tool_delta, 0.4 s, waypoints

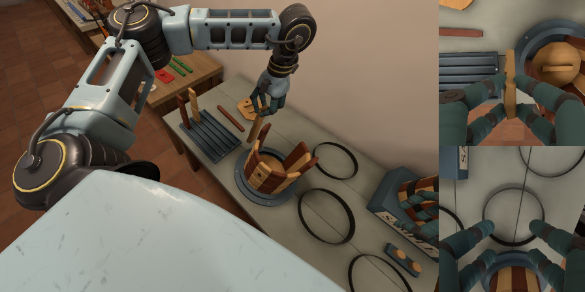R 454 385 25, 0 100 0, -63 0 -77, 35, tips 19 -26 131, 19 26 131, -19 26 131, -19 -26 131. L 147 355 351, -1 100 0, 63 1 -77, 4, tips 19 9 130, 19 -12 130, -19 -11 130, -19 10 130. Base. Head 32 59. Camera 626, 0 86 51, 100 0 0

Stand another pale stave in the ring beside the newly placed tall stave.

R501500500500500500501t500500500i500500500m500500500r500500500 L519560520500501552496t500482491i500528484m500527484r500474485 B500500500
